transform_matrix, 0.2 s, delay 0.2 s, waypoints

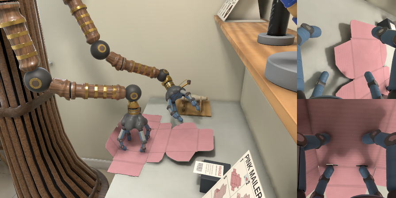R 527 -69 781, 0 0 -100, 71 -71 0, 103, tips 0 -61 179, 60 0 178, 0 61 178, -61 0 179. L 777 183 858, 58 -58 -57, 40 -40 82, 149, tips 0 84 179, 84 0 179, 0 -85 179, -85 0 179. Base. Camera 804 -1079 1490, -18 90 -40, 98 19 -2
right matrix: 0.706 0.708 -0.001 0.527 0.708 -0.706 -0.003 -0.069 -0.003 0.001 -1.000 0.781; gripper: 0.103; thumb: 0.000 -0.061 0.179; index: 0.060 0.000 0.178; middle: 0.000 0.061 0.178; ring: -0.061 0.000 0.179
left matrix: 0.709 0.400 0.580 0.777 0.705 -0.404 -0.583 0.183 0.001 0.822 -0.569 0.858; gripper: 0.149; thumb: 0.000 0.084 0.179; index: 0.084 0.000 0.179; middle: 0.000 -0.085 0.179; ring: -0.085 0.000 0.179
base: 0.000 0.000 0.000

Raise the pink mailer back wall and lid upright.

right matrix: 0.705 0.709 0.003 0.524 0.709 -0.705 -0.004 -0.070 -0.001 0.004 -1.000 0.769; gripper: 0.112; thumb: 0.000 -0.064 0.180; index: 0.071 0.003 0.181; middle: 0.001 0.067 0.180; ring: -0.065 0.002 0.181
left matrix: 0.708 0.403 0.580 0.782 0.706 -0.405 -0.580 0.175 0.001 0.820 -0.572 0.853; thumb: 0.000 0.085 0.179; index: 0.085 0.000 0.179
